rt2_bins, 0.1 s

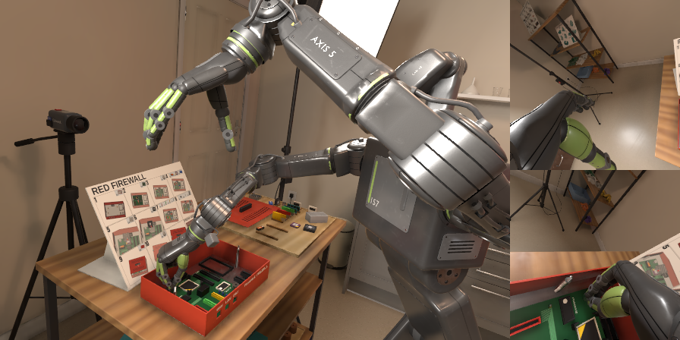R 594 -137 50, -1 0 -100, 100 -1 -1, 0, tips 14 42 124, 24 50 125, 6 51 125, -10 42 58, -22 41 52. L 578 121 478, 0 0 -100, -100 0 0, 96, tips 15 12 123, 21 -106 124, 4 -106 125, -13 -107 122, -28 -104 102. Base. Camera 610 605 568, -26 -93 -25, -97 24 11

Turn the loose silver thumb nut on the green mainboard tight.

0 128 128 125 128 128 126 255 128 128 128 128 128 128 128 128 128 128 128 128 128 128 128 128 128 128 128 128 128 0 128 128 128 128 128 128 128 128 128 128 128 128 128 128 128 128 128 128
